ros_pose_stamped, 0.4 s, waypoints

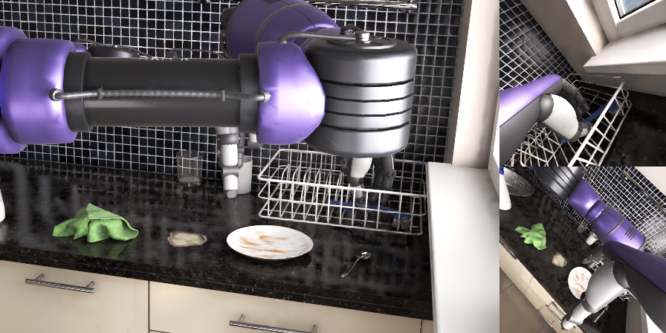R 666 -31 225, 1 0 -100, 50 87 0, 168, tips 26 -19 216, 41 182 219, 11 183 219, -18 70 117, -38 68 106. L 1135 59 69, 19 0 -98, -95 -26 -18, 32, tips 26 -53 217, 41 -111 219, 11 -111 219, -17 -70 116, -38 -69 104. Camera -12 -1170 614, 52 81 -27, 85 -53 4
right_pose: {position: {x: 0.6659, y: -0.0307, z: 0.2253}, orientation: {x: 0.260, y: 0.966, z: 0.001, w: 0.003}}
right_gripper: {position: 0.1680}
right_thumb: {thumb_x: 0.0264, thumb_y: -0.0189, thumb_z: 0.2161}
right_index: {index_x: 0.0411, index_y: 0.1818, index_z: 0.2185}
right_middle: {middle_x: 0.0108, middle_y: 0.1829, middle_z: 0.2193}
right_ring: {ring_x: -0.0176, ring_y: 0.0699, ring_z: 0.1172}
right_little: {little_x: -0.0376, little_y: 0.0676, little_z: 0.1063}
left_pose: {position: {x: 1.1355, y: 0.0591, z: 0.0690}, orientation: {x: -0.791, y: 0.605, z: -0.075, w: 0.056}}
left_gripper: {position: 0.0323}
left_thumb: {thumb_x: 0.0261, thumb_y: -0.0526, thumb_z: 0.2174}
left_index: {index_x: 0.0412, index_y: -0.1109, index_z: 0.2189}
left_middle: {middle_x: 0.0111, middle_y: -0.1111, middle_z: 0.2194}
left_ring: {ring_x: -0.0173, ring_y: -0.0702, ring_z: 0.1159}
left_little: {little_x: -0.0375, little_y: -0.0687, little_z: 0.1045}

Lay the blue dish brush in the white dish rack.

right_pose: {position: {x: 0.6660, y: -0.0305, z: 0.2252}, orientation: {x: 0.259, y: 0.966, z: 0.001, w: 0.003}}
right_gripper: {position: 0.1413}
right_thumb: {thumb_x: 0.0264, thumb_y: -0.0031, thumb_z: 0.2174}
right_index: {index_x: 0.0419, index_y: 0.1595, index_z: 0.2189}
right_middle: {middle_x: 0.0108, middle_y: 0.1624, middle_z: 0.2192}
right_ring: {ring_x: -0.0170, ring_y: 0.0704, ring_z: 0.1159}
right_little: {little_x: -0.0374, little_y: 0.0683, little_z: 0.1044}
left_pose: {position: {x: 1.1358, y: 0.0748, z: 0.1110}, orientation: {x: -0.794, y: 0.599, z: -0.080, w: 0.065}}
left_gripper: {position: 0.0331}
left_thumb: {thumb_x: 0.0260, thumb_y: -0.0527, thumb_z: 0.2174}
left_index: {index_x: 0.0411, index_y: -0.1108, index_z: 0.2189}
left_middle: {middle_x: 0.0112, middle_y: -0.1134, middle_z: 0.2201}
left_ring: {ring_x: -0.0176, ring_y: -0.0699, ring_z: 0.1152}
left_little: {little_x: -0.0367, little_y: -0.0684, little_z: 0.1039}
